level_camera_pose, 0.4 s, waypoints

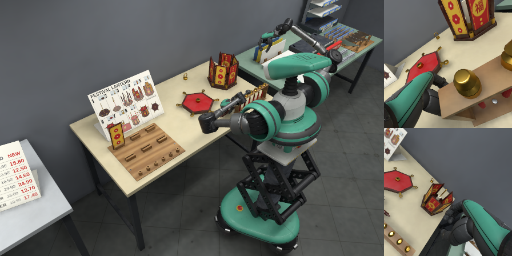R 492 968 1744, 0 100 -1, -78 0 62, 21, tips 14 28 125, 24 65 126, 6 65 125, -10 40 66, -21 39 59. L 276 1313 1527, 7 99 7, 70 0 -72, 12, tips 15 -34 124, 23 -61 125, 7 -61 125, -10 -40 58, -21 -40 53. Base. Camera 1323, 2 69 72, 100 -3 0
R623742686500600499422500562021t500500500i500500500m500500500r500500500l500500500 L569828632507599507570500428012t500500500i500500500m500500500r500500500l500500500 B500500500

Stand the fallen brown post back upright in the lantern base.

Rl501500499 L568816633507599508570500428000t501490497i499505499m499505498r500499499l500499499
